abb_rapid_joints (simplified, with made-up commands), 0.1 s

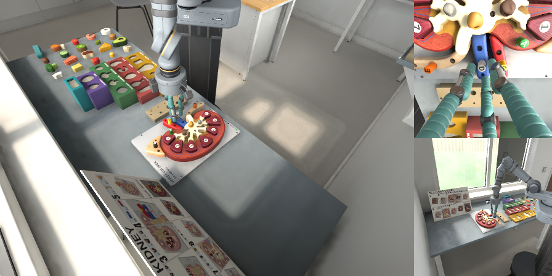R joints 2 0 48 123 -1 11 83, 521 -18 43, -1 0 -100, 100 2 -1, 28. Torso joints 814. Base. Camera 1079 135 653, -60 -2 -80, -10 99 4
MoveAbsJ [2.5,-0.2,48.0,123.2,-1.4,10.9,82.7], v10, fine, tool0;
g_MoveTo 28.0;
Set_torso [813.8];
Set_base [0.0,0.0,0.0];

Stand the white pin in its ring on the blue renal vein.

MoveAbsJ [2.4,-0.2,44.8,124.0,-2.3,13.6,82.4], v150, fine, tool0;
